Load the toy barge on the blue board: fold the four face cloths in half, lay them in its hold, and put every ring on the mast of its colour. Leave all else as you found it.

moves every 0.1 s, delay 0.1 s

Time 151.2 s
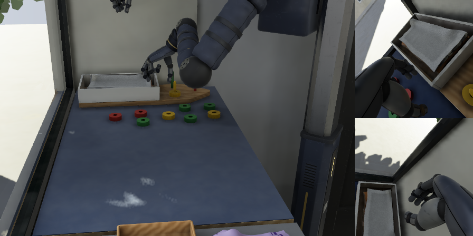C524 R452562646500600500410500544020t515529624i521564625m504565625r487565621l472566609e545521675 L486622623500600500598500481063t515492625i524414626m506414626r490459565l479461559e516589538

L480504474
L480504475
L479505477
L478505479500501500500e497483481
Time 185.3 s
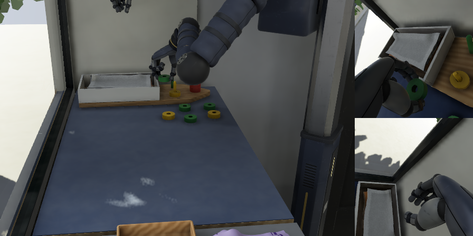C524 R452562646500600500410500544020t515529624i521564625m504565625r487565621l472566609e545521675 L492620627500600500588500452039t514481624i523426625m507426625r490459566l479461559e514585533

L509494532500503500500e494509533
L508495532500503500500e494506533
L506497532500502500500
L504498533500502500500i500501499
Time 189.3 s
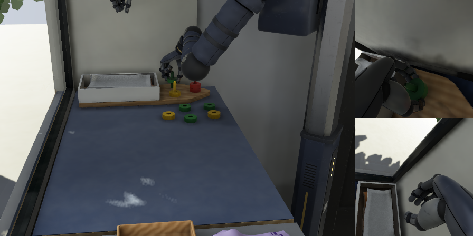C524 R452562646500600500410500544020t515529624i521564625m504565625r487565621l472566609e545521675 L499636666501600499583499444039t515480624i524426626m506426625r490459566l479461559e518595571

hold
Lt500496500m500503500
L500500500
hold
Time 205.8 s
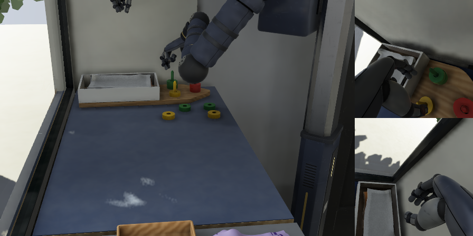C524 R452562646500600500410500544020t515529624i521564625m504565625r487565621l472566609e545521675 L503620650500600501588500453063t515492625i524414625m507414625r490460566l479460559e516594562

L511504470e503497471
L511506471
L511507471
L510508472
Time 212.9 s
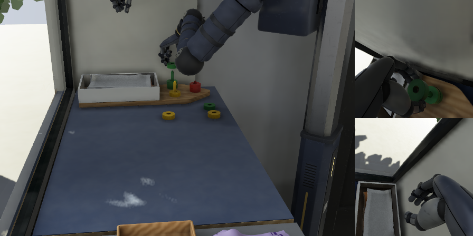C524 R452562646500600500410500544020t515529624i521564625m504565625r487565621l472566609e545521675 L499620666500600500583499444040t515483625i524428626m506427625r491459565l478460559e513591574

L499508500
L499506500
L500506500
L501507500
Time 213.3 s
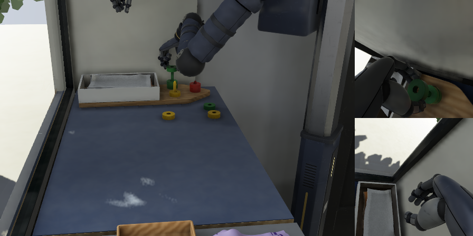C524 R452562646500600500410500544020t515529624i521564625m504565625r487565621l472566609e545521675 L498623666500600500583499444040t515483625i524428626m506427625r491459565l478460559e514592573

L501508500
L501506500
L500503500
hold
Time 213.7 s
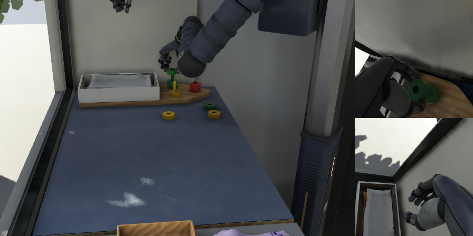C524 R452562646500600500410500544020t515529624i521564625m504565625r487565621l472566609e545521675 L498626666500600500583499444040t515483625i524428626m506427625r491459565l478460559e515592572

hold
hold
L501504500
L501509500
L500512500
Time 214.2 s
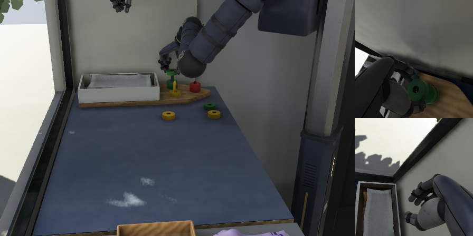C524 R452562646500600500410500544020t515529624i521564625m504565625r487565621l472566609e545521675 L498628666501600500583499444040t515483625i524428626m506427625r491459565l478460559e515593572

L500512500
L500512500
L500511500e500501497
L500507499
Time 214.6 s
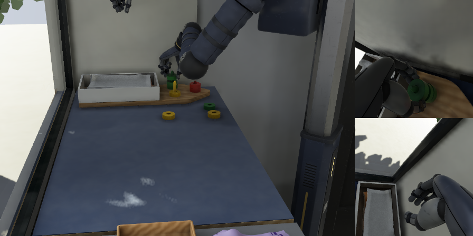C524 R452562646500600500410500544020t515529624i521564625m504565625r487565621l472566609e545521675 L498632666500600500583499444040t515483625i524428626m506427625r491459565l478460559e516594572

hold
hold
hold
Lt500499500i500501500
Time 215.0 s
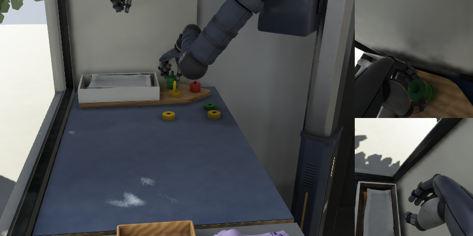C524 R452562646500600500410500544020t515529624i521564625m504565625r487565621l472566609e545521675 L498634666500600500583499444040t515483625i524428626m506427625r491459565l478460559e516594571

Lt500501500i500501500
Lt500502500i500498500m500498500
Lt500503500i500497500m500497500
Lt500504500i500495500m500495500
Lt500506500i500490500m500491500r500500501
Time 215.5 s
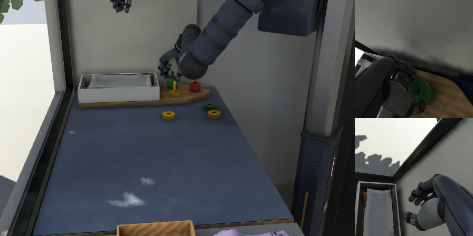C524 R452562646500600500410500544020t515529624i521564625m504565625r487565621l472566609e545521675 L498634666500600500583499444045t515486625i524426626m506425625r491459565l478460559e516594571

Lt500504500
hold
Li499499500
Ll501500501
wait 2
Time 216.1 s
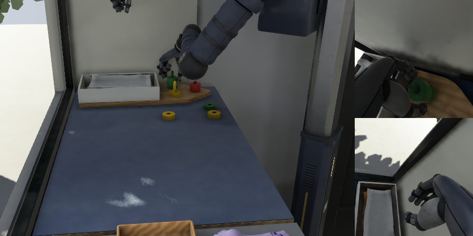C524 R452562646500600500410500544020t515529624i521564625m504565625r487565621l472566609e545521675 L498634666500600500583499444058t515490625i523417626m506417625r491459566l479461560e516594571

L501495501t500502500i500497500m500497501
L501489501
L500483500m500498500
L500479500
L500477500
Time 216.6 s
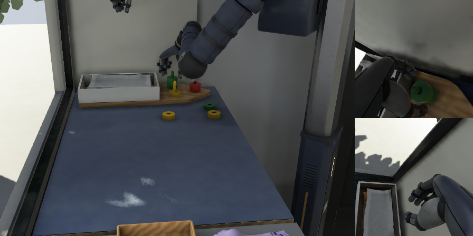C524 R452562646500600500410500544020t515529624i521564625m504565625r487565621l472566609e545521675 L498630666500600500583499444063t515492625i523414626m506414626r491459566l479460560e515593572

L501479498
L503486494500498500500
L506491489500496500500
L512495480500495500500e503503487
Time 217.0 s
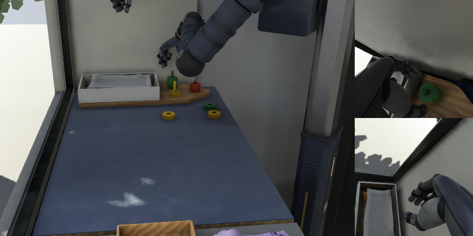C524 R452562646500600500410500544020t515529624i521564625m504565625r487565621l472566609e545521675 L499622665500600500583500445063t515492625i523414626m506414625r491459566l479460560e514592572

L518497473500494500500e505504480
L520499470500495500500e507506479
L520500472499496500500e508506480
L520501475
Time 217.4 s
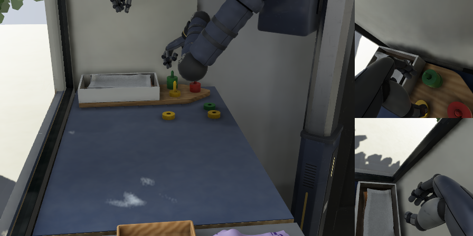C524 R452562646500600500410500544020t515529624i521564625m504565625r487565621l472566609e545521675 L505620655500600501587500452063t515492625i523414626m506414625r491459566l479460560e516594565

L521502477500499500500
L521505478
L522506479
L522507479
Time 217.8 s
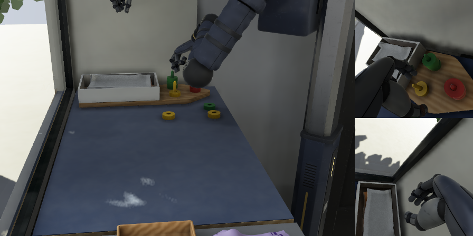C524 R452562646500600500410500544020t515529624i521564625m504565625r487565621l472566609e545521675 L513621644500600501589500454063t515492625i523414626m506414625r491459566l479460560e519596556

L522507480e508502482
L521508480e508501482
L521509481e510501483
L520512482499498500500e512502484
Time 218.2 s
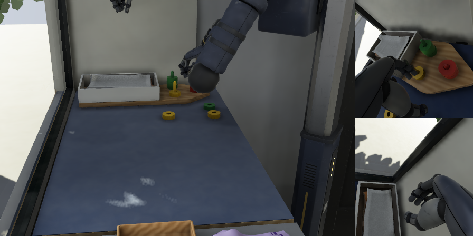C524 R452562646500600500410500544020t515529624i521564625m504565625r487565621l472566609e545521675 L522624635500600501589500454063t515492625i523414626m506414625r491459566l479460560e523597548

L519513483499496500500
L517515484500495500500
L515516485500495500500
L512516488500495500500
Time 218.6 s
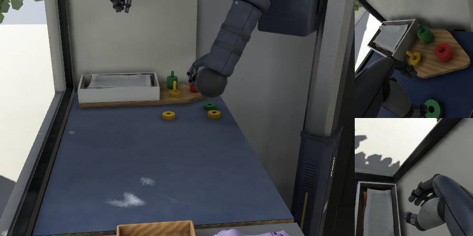C524 R452562646500600500410500544020t515529624i521564625m504565625r487565621l472566609e545521675 L530629627500600500591500458063t515492625i523414626m506414625r491459566l479460560e529598541

L510514491500496499500
L508511493
L505508495500498500500
L503504497
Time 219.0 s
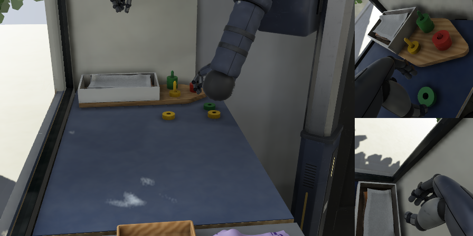C524 R452562646500600500410500544020t515529624i521564625m504565625r487565621l472566609e545521675 L534635623501600500593500463063t515492625i523414626m506414625r491459566l479460560e533599537

hold
hold
hold
L500504500
L500509500
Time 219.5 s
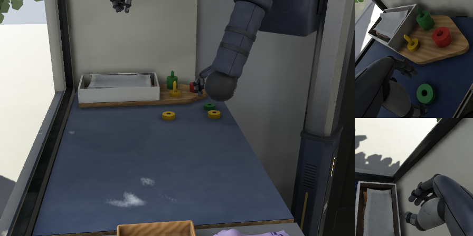C524 R452562646500600500410500544020t515529624i521564625m504565625r487565621l472566609e545521675 L535636622500600500593500464063t515492625i523414626m506414625r491459566l479460560e534599536

L500513499
L500515499e498498498
L500515499
L499515499
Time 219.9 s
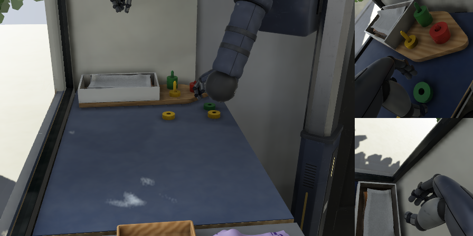C524 R452562646500600500410500544020t515529624i521564625m504565625r487565621l472566609e545521675 L535641622500600500593500464063t515492625i523414626m506414625r491459566l479460560e534598535

L500513499
L500510499
L500506500
hold
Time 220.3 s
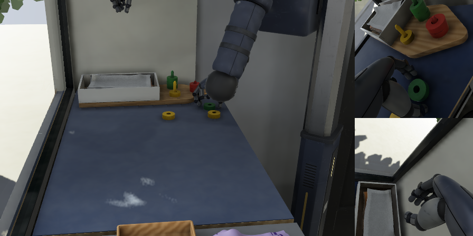C524 R452562646500600500410500544020t515529624i521564625m504565625r487565621l472566609e545521675 L535647621500600500593500464063t515492625i523414626m506414625r491459566l479460560e535598534

hold
hold
Lt500492500i500507500m500508500
Lt500488500i500510500m500512500
Li500510500m500507500
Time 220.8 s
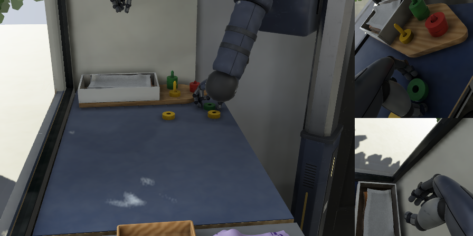C524 R452562646500600500410500544020t515529624i521564625m504565625r487565621l472566609e545521675 L535648621500600500593500464054t515488625i523418626m506419625r491459566l479460560e535598534

Lt500493499i500503499m500503499l500500499
Lt500499500i500503500m500502500l500501500
Lt500497500i500504500m500503500
Lt501492498i500507499m500505499r499500497l500500498
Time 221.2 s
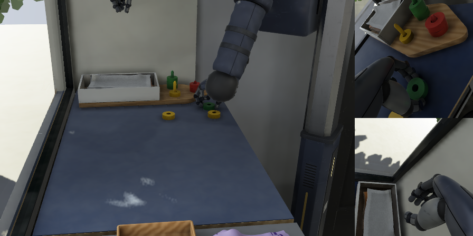C524 R452562646500600500410500544020t515529624i521564625m504565625r487565621l472566609e545521675 L535648622500600500593500464041t515481624i524425626m506425625r491459566l479461560e535598534

Lt501488498i500507499m500506499
Lt501493498i500504499m500503499r500500497l501500497
Lt500494499i499505499m500503499r500500497l501499497
Lt500496500i499504500m500502500
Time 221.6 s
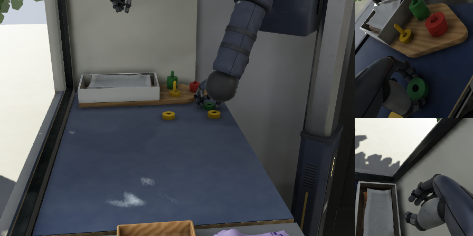C524 R452562646500600500410500544020t515529624i521564625m504565625r487565621l472566609e545521675 L535648622500600500593500464038t515480624i524427625m507427625r490460562l479461557e535598534

Lt500497500i499503500r500499497l500500498
Lt500497500i500502500m500501500r500499499l500500499
L501497500t500498500r500499501l500500501
L501493500r500500502
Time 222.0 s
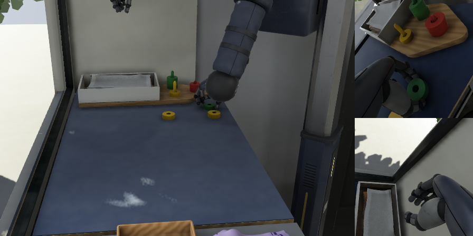C524 R452562646500600500410500544020t515529624i521564625m504565625r487565621l472566609e545521675 L535647622500600500593500464039t515481624i524427626m507427625r490459560l479460554e535598534

L501487500t500498500i500501500r500500502l500500502
L500482499r500501502
L498477501500501500500t501498500r500501502l500501502
L496473505499503500500m499500500r500500502e490499507
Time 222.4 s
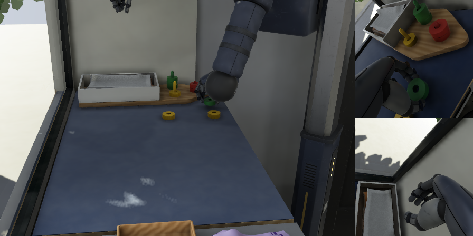C524 R452562646500600500410500544020t515529624i521564625m504565625r487565621l472566609e545521675 L535641621500600500593500464040t515482625i524427626m507427625r490459563l478460557e535598534

L492471510499504500500e486499513
L486472516500505500500r500500501e484500517
L481476520500505500500t500499499m501500500l501500501e484500520
L480480522500504500500e484499521
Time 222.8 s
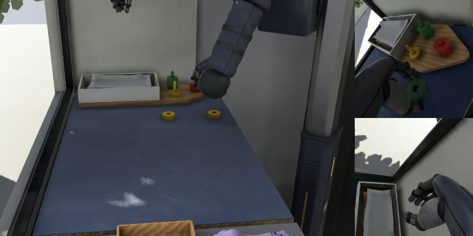C524 R452562646500600500410499544020t515529624i521564625m504565625r487565621l472566609e545521675 L532631625500600500591500459040t515482625i524427626m506427625r490459564l478461558e530598539

L480483522500504500500t500499500r500500501
L479486522500504500500
L478488523500503500500t500497500m500501500
L477489524500503500500r500500499l500500499
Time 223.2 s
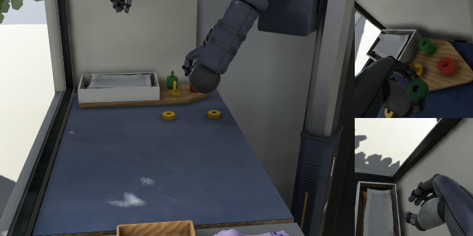C524 R452562646500600500410499544020t515529624i521564625m504565625r487565621l472566609e545521675 L522623636500600500588500453040t515482625i524427626m507427625r490460565l479461559e524597548

L476490525500503500500t500498500
L476492525500503500500
L477494526501503500500e486493520
L477497526501503500500
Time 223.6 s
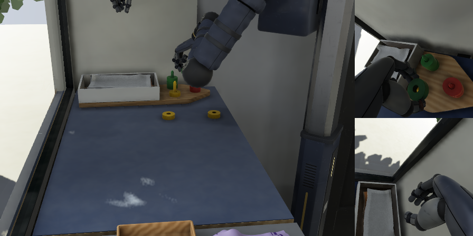C524 R452562646500600500410500544020t515529624i521564625m504565625r487565621l472566609e545521675 L512619647501600499586499449040t515482625i524427626m507427625r490460564l479461558e519596558

L478499526500503500500r500500501l500500501
L480500526500502501500t500499500
L483500526501502501500
L485501522501502500500
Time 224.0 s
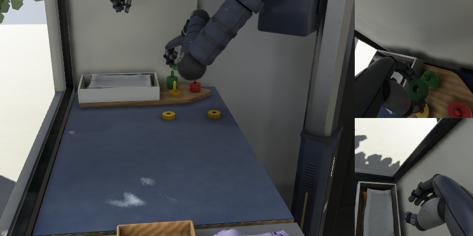C524 R452562646500600500410500544020t515529624i521564625m504565625r487565621l472566609e545521675 L503619659500600499584500446040t515482625i524427626m507427625r490460565l479461559e514593567

L489502517500502500500
L492501513
L495501508
hold
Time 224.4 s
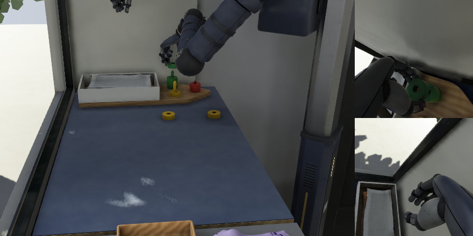C524 R452562646500600500410500544020t515529624i521564625m504565625r487565621l472566609e545521675 L499619665500600499583499444040t515482625i524427626m507427625r490460565l479461559e513591573

hold
hold
L500504499
L499509499
L499510499
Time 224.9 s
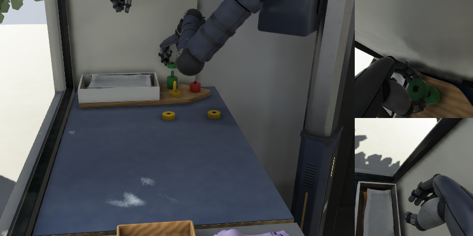C524 R452562646500600500410500544020t515529624i521564625m504565625r487565621l472566609e545521675 L499620666500600500583500444040t515482625i524427626m507427625r490460565l479461559e513591574

L500507499
L500506500
L500506500
L501507500e499500497
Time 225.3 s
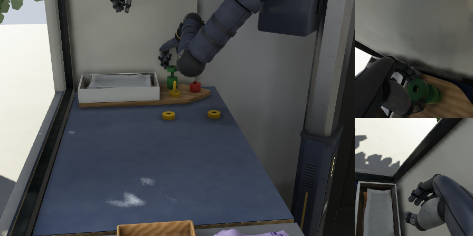C524 R452562646500600500410500544020t515529624i521564625m504565625r487565621l472566609e545521675 L498624666500600500583500444040t515482625i524427626m507427625r490460565l479461559e514592573

L501507500
L500505500
hold
hold
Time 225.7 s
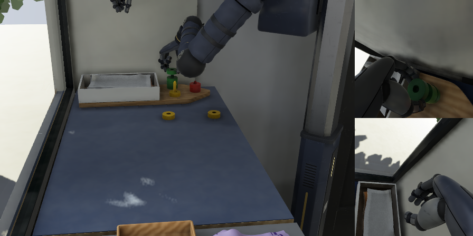C524 R452562646500600500410500544020t515529624i521564625m504565625r487565621l472566609e545521675 L498626666500600500583500444040t515482625i524427626m507427625r490460565l479461559e514592572

hold
L500503500
L500507500
L501508500
L501507500
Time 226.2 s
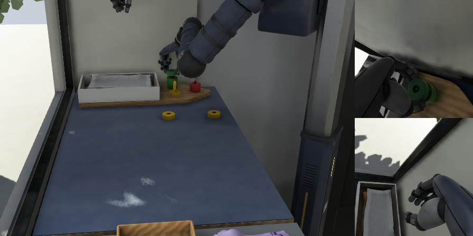C524 R452562646500600500410500544020t515529624i521564625m504565625r487565621l472566609e545521675 L498628666500600500583500444040t515482625i524427626m507427625r490460565l479461559e515593572

L500504500
hold
L500500500
hold
Lm499500500
Lt500499500i500501500m499500500
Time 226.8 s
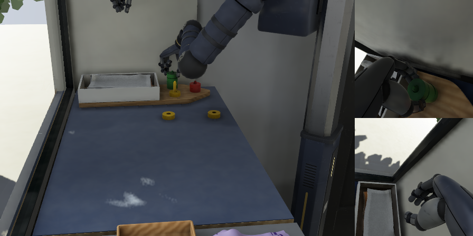C524 R452562646500600500410500544020t515529624i521564625m504565625r487565621l472566609e545521675 L499630666500600500583500444040t515482625i524427626m507427625r490460565l479461559e515593572

Lt500501500i500499500m500499500
Lt500502500i500497500m501498500
Lt500504500i500496500m501496500
Lt500507500i500492500m500493500
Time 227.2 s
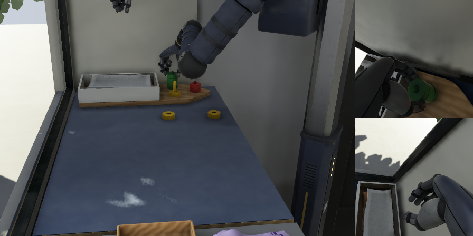C524 R452562646500600500410500544020t515529624i521564625m504565625r487565621l472566609e545521675 L499630666500600500583500444042t515483625i524426626m506426625r490460565l479461559e515593572

Li500492500m500492500r500500501
Ll500500501
hold
hold
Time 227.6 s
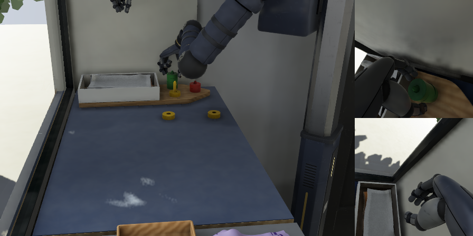C524 R452562646500600500410500544020t515529624i521564625m504565625r487565621l472566609e545521675 L499630666500600500583500444058t515490625i524416626m507417625r490460566l479461559e515593572

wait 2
L500495500t500503500i500497500m500497500
L500489500
L500484500
L501482499
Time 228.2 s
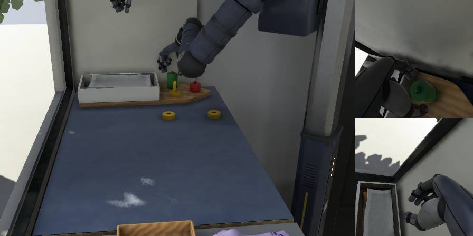C524 R452562646500600500410500544020t515529624i521564625m504565625r487565621l472566609e545521675 L498627666500600500583500444063t515492625i524414626m507414625r490460566l478461560e515593572

L503484498500498500500
L505489494500496500500
L510493485500492500500
L515495475500489500500
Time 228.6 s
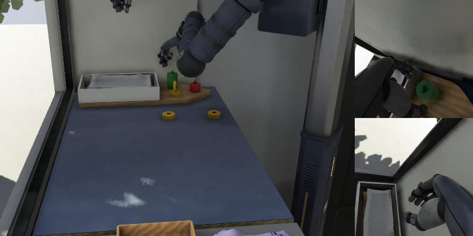C524 R452562646500600500410500544020t515529624i521564625m504565625r487565621l472566609e545521675 L500621664500600500585500448064t515493625i524413626m507414625r490460566l478461560e514592573

L519497469500489500500e508507482
L521499468500491500500
L520501470499494500500
L519503472
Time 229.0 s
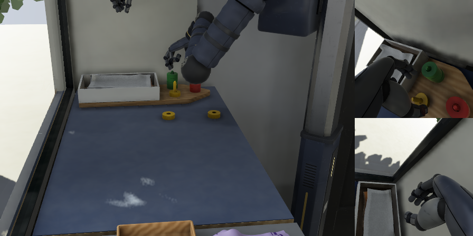C524 R452562646500600500410500544020t515529624i521564625m504565625r487565621l472566609e545521675 L507620651500600501592500460064t515493625i524413626m507414625r490460566l478461560e518595565

L520505474
L520507475
L520509475e508501475
L520510475e508499474
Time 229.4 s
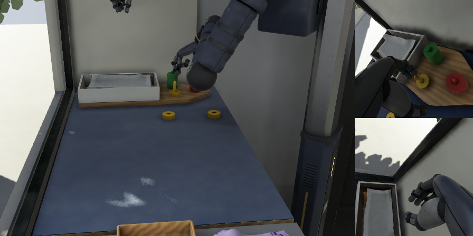C524 R452562646500600500410500544020t515529624i521564625m504565625r487565621l472566609e545521675 L515622640500600500592500462064t515493625i524413626m507414625r490460566l478461560e522598555

L520510475e509499474
L520510475
L518510475
L517510475500499500500
